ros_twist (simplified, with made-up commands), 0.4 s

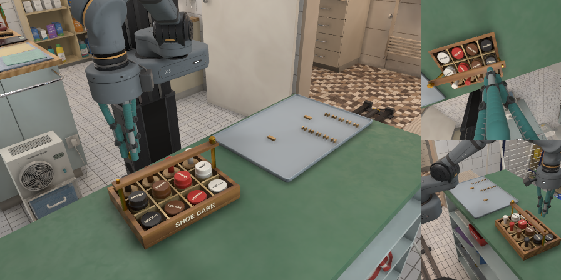R 510 -361 201, 0 1 -100, 39 -92 -1, 17. Base. Camera 1102 -609 602, -66 53 -53, 65 76 -5

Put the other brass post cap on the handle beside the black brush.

twist: {linear: {x: -0.031, y: -0.086, z: -0.084}, angular: {x: 0.00, y: 0.00, z: 0.00}}
gripper: {position: 0.007}
cmd_vel: {linear: {x: 0.000, y: 0.000}, angular: {z: 0.000}}
